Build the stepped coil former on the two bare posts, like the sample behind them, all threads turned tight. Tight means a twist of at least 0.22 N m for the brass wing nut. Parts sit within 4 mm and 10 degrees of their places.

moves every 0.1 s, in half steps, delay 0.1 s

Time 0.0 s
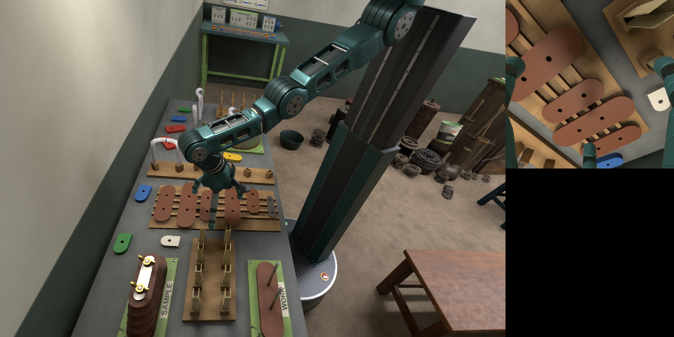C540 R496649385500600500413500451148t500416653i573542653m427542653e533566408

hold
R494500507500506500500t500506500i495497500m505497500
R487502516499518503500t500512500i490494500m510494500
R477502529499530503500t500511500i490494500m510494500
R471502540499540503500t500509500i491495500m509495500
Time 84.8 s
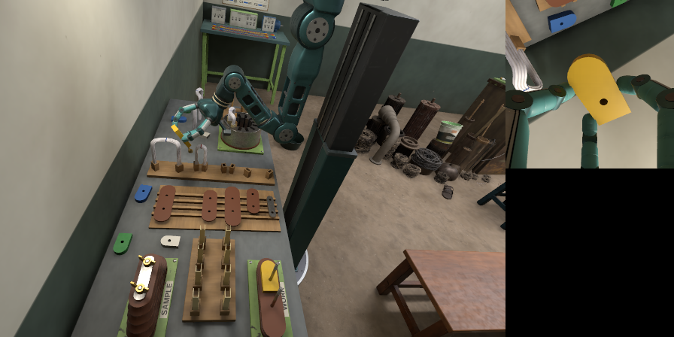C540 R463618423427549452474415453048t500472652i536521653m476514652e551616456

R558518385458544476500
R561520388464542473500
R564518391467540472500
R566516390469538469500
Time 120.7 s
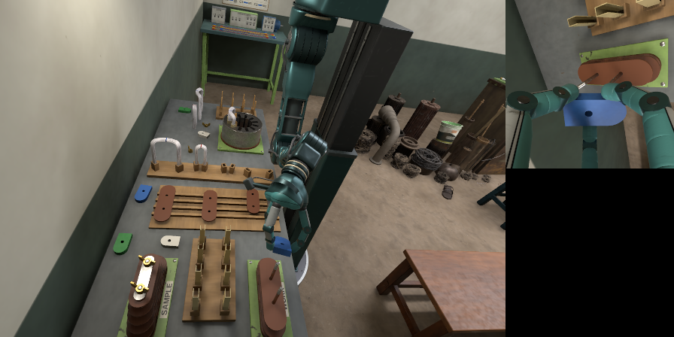C540 R535623338492584446563546563042t500477652i521512653m464521654e549625431

hold
hold
R500516489525490499500
R500532478553478498500
R500536472564472498500
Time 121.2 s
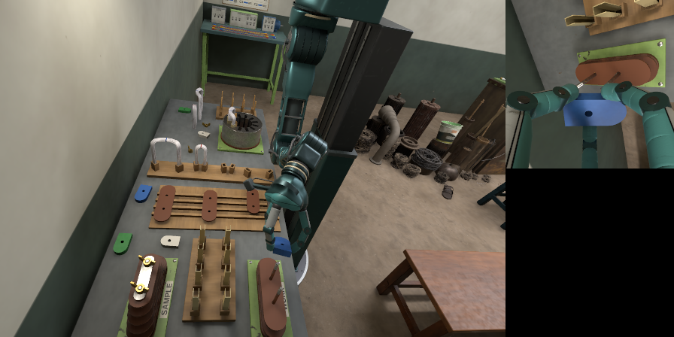C540 R535626337495590456560538571042t500477652i521512653m464521654e548622422

R499534475561472497500
R500526483548478496500
R499516492533484498500
R500506500517492500500
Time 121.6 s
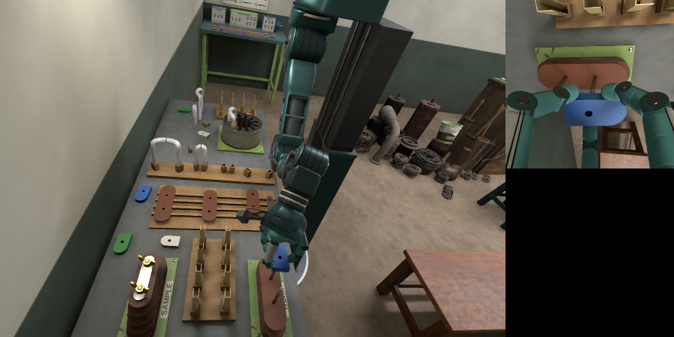C540 R536633333501600496545503589042t500477652i521512653m464521654e545613405

hold
R500500500
hold
hold
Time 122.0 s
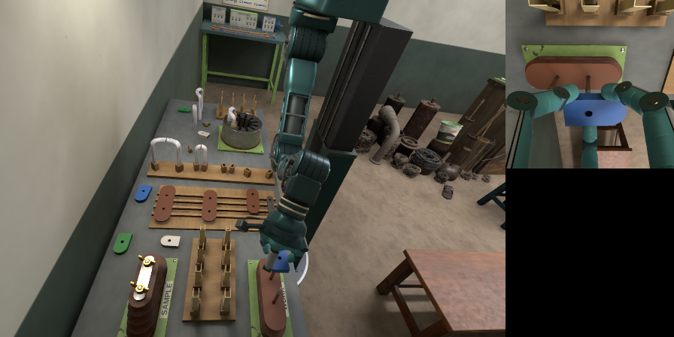C540 R536633333501600500543499590042t500477652i521512653m464521654e545612404

R500504500
R499508498
R499512498
R500512500
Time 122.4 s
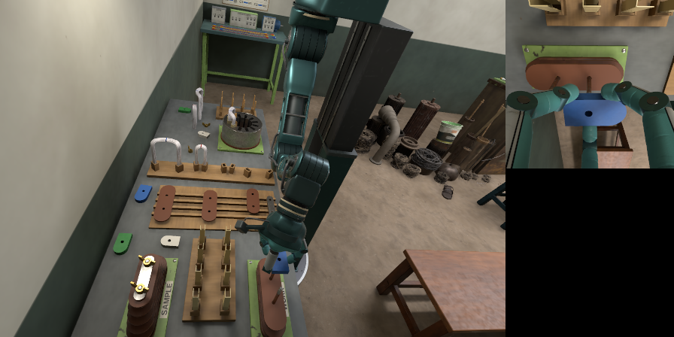C540 R535635333501600500543499590042t500477652i521512653m464521654e545612405

R500510500
R500508500
R500506500
R500502500
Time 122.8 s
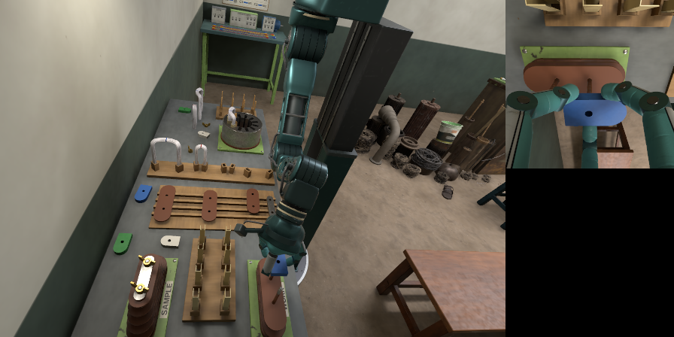C540 R535637333501600500543499590042t500477652i521512653m464521654e545613406

hold
hold
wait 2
R500498500502500499500
hold
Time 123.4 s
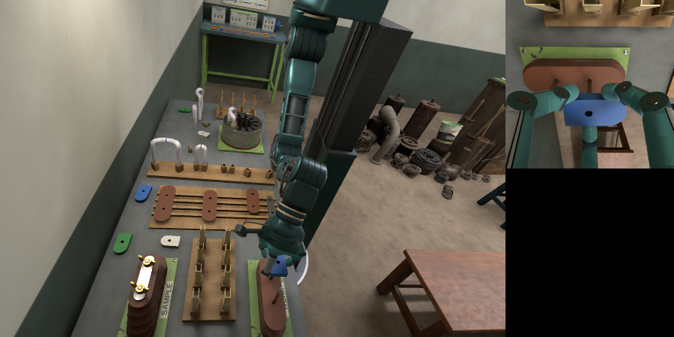C540 R535637333501600500543499590042t500477652i521512653m464521654e545613405

hold
hold
R501508502
R501518502
R500520500
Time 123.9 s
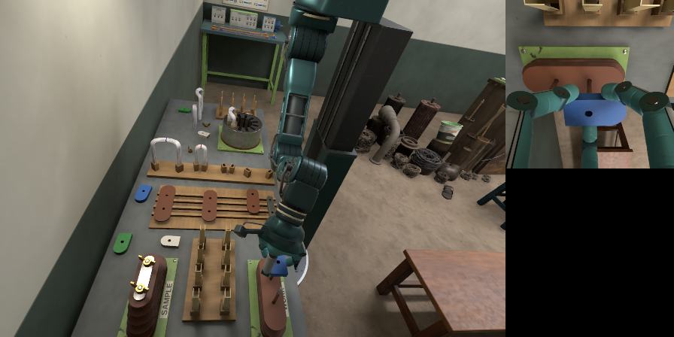C540 R536638333502600501543499590042t500477652i521512653m464521654e545613406

R500518500
R498514501
R498512501
R500506500
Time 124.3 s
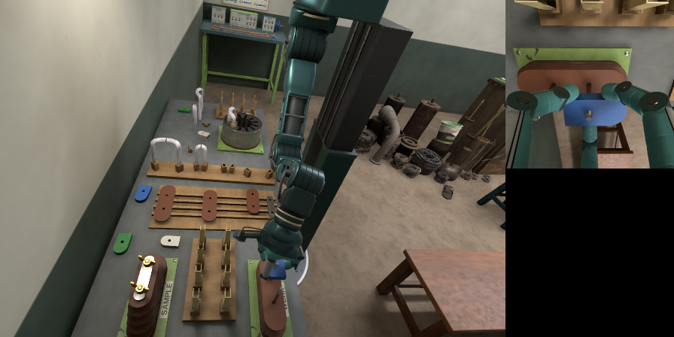C540 R535642333502600501543499590042t500477652i521512653m464521654e545614407

hold
hold
R501512502498502501500
R499526503
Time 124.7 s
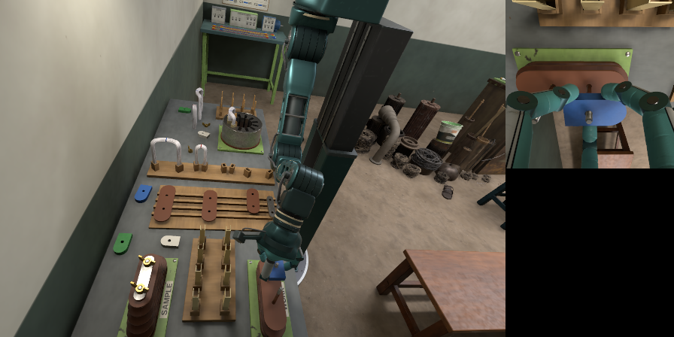C540 R535642333501600501543499590042t500477652i521512653m464521654e546615408

R499542503
R500548500
R500546500
R500534500
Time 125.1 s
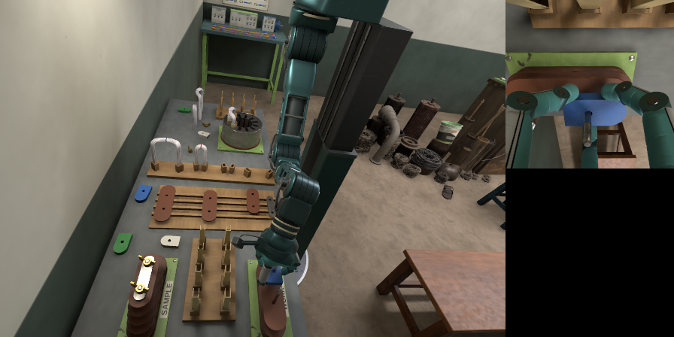C540 R535651333501600500544499590042t500477652i521512653m464521654e546617411

R501518502
hold
hold
hold
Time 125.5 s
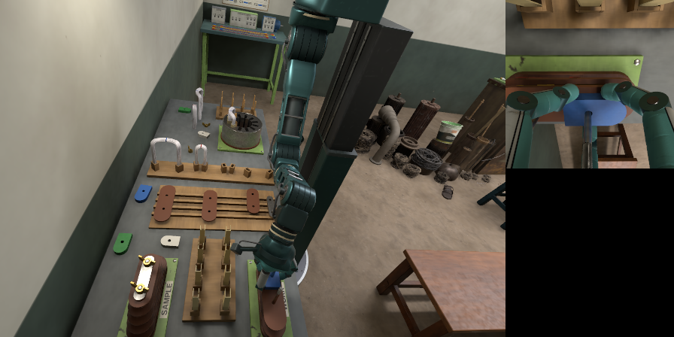C540 R535655333501600500544499590042t500477652i521512653m464521654e546617412

Rt500493500i504503500m494504500
Rt500495499m493504500
Rt500495498i504502499m492505500
Rt500497500i503501500m496502500
Rt500499501i501501500m500500499
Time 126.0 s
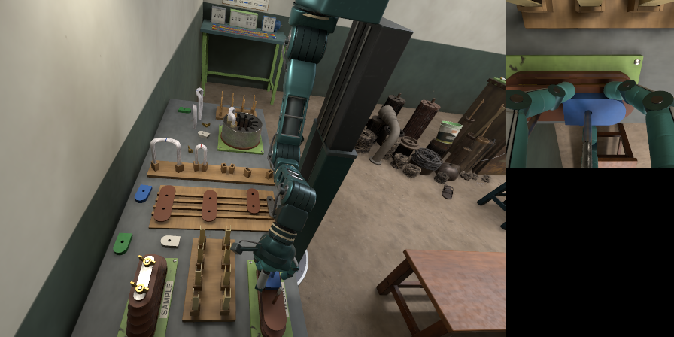C540 R535655333501600500544499590054t500471651i524514652m457525654e546617412

hold
hold
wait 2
R500472500t500490500i509505500m507496500
R500438500500502500500t500489500i510506500
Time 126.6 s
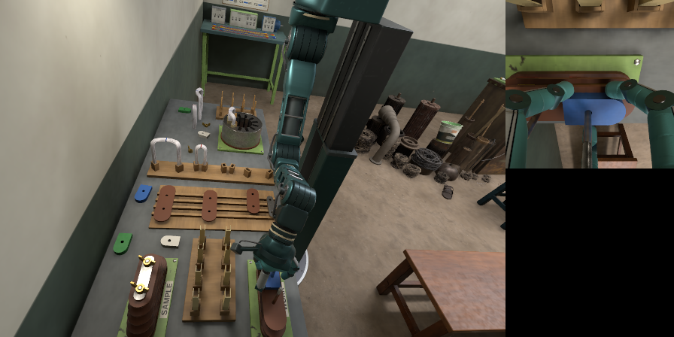C540 R535653333501600500544499590056t500469652i527515653m459524653e546617411

R496406501
R488394509500502500500
R459414531500510500500
R428448557502518499500
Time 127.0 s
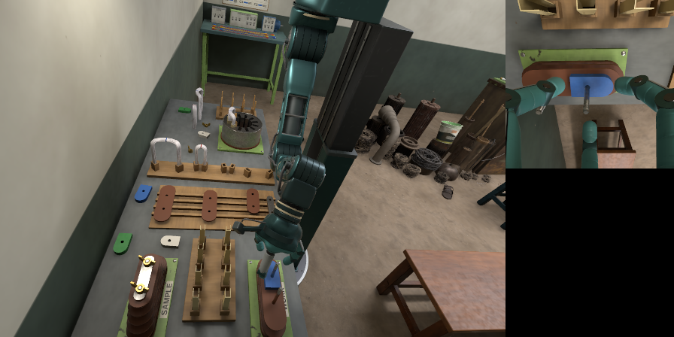C540 R532633336501600499547500588064t500460652i535520653m465520653e544613406

R409484575502522499500
R402506579502526499500
R402518579503528501500
R404520577501530502500
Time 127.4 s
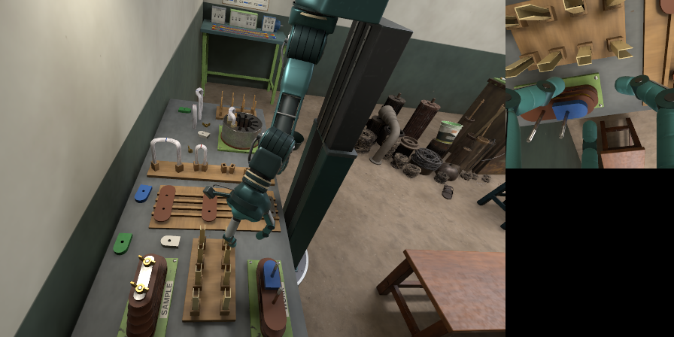C540 R511632352502600499563499578064t500460652i535520653m465520653e536618414

R405522576501532502500
R404524579503534501500
R402524579503536501500
R404522577501536502500
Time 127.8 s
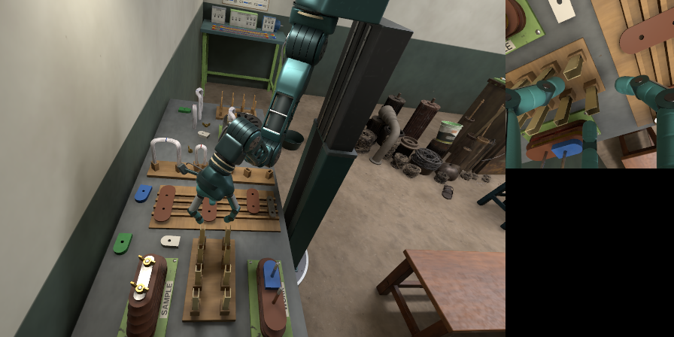C540 R490637369501600500580499560064t500460652i535520653m465520653e530621424

R405522576501536502500
R404522577501536502500
R404522577501534502500
R404524579501532502500
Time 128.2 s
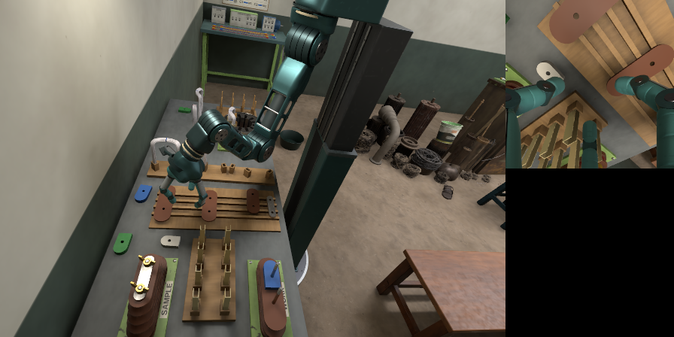C540 R470642385501600499593499536064t500460652i535520653m465520653e524622431

R405526576501530502500
R407528575501528502500
R408538573501526502500
R415546568501522502500
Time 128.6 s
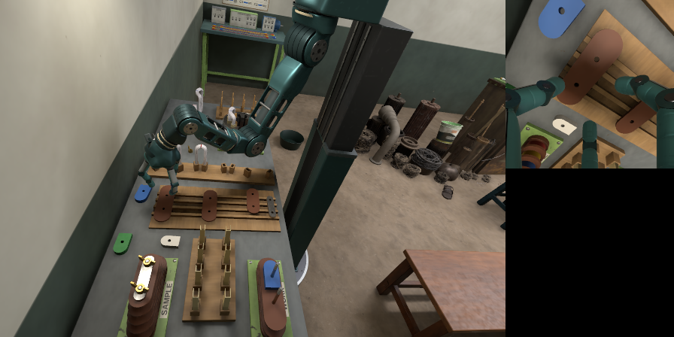C540 R449649402501600499599499516064t500460652i535520653m465520653e517621436

R439550548501516502500
R467544526501510502500
R487526510
hold
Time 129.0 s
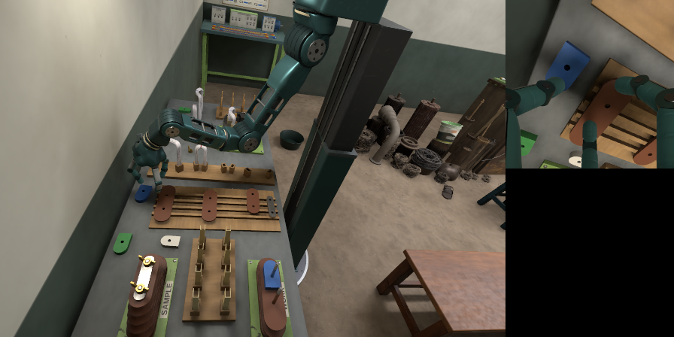C540 R440658409501600500600499507064t500460652i535520653m465520653e514620438

R501500497501500502500
hold
hold
R500500500t500489500i494497500m506497500
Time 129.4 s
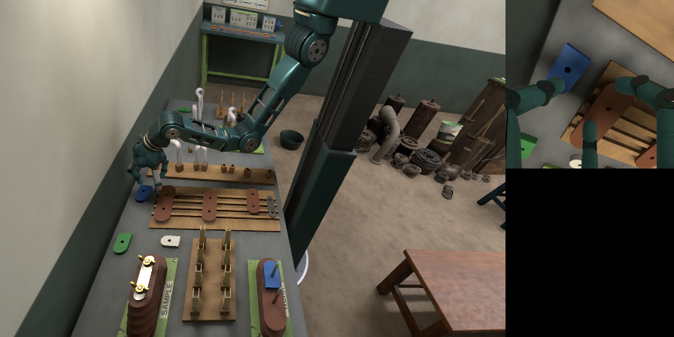C540 R440658409500600500600500507064t500460652i535520653m465520653e514620438

Rt500488501i497498502m503498502
Rt500488500i497498501m503498501
Rt500488499i497498501m503498501
Rt500489500i496497501m505497501
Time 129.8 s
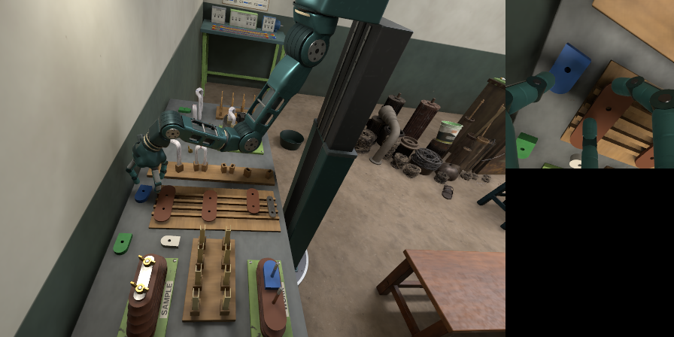C540 R440658409500600500600500507068t500445652i531518654m469518654e514620438

Rt500492500i496497501
Rt500496500i495497500m505497500
Rt500498500i494496499m507496499
Ri494496499m507496499
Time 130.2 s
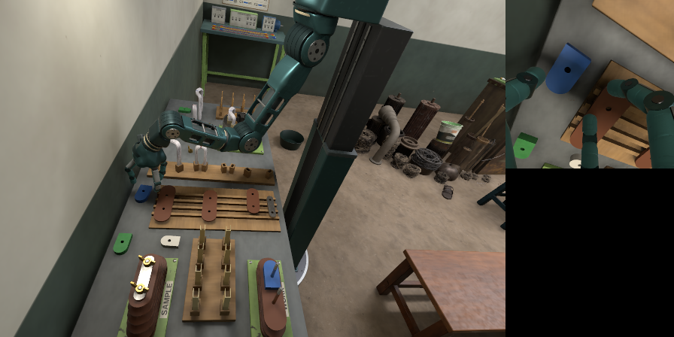C540 R440658409500600500600500507064t500437652i525515654m475515655e514620438

Ri494496499m507496499
Ri494497499m506496498
Ri494497499m505497499
R500502500t500499500
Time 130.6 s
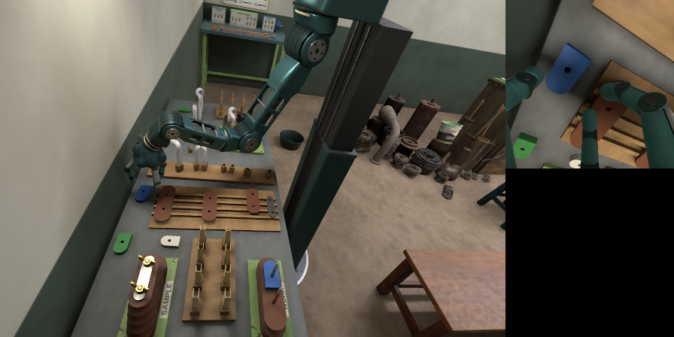C540 R440658409500600500600500507053t500436653i518511653m483510653e514620438

R497512499
R494522500
R492526501
R494526500
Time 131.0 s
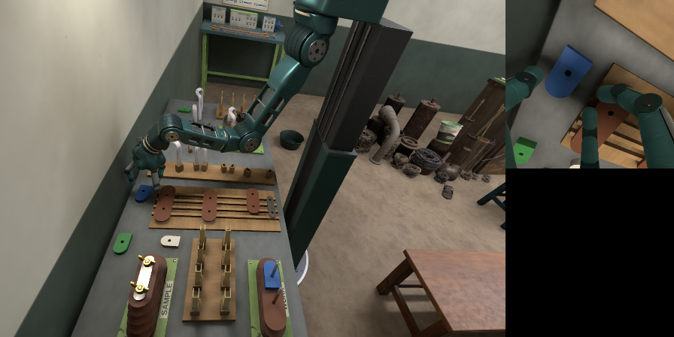C540 R439662409500600500600500507051t500436653i516509653m484509653e514620438

R496532500
R498540501
R500534500
R500524500
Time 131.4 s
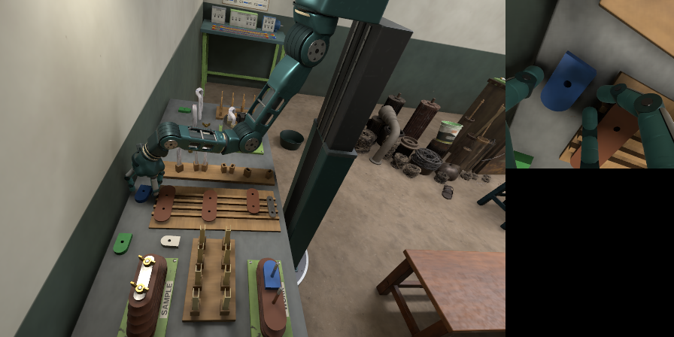C540 R439669409500600500600500507051t500436653i516509653m484509653e515621439

R500512500
hold
R503502501m499500500
hold
Rt500510501
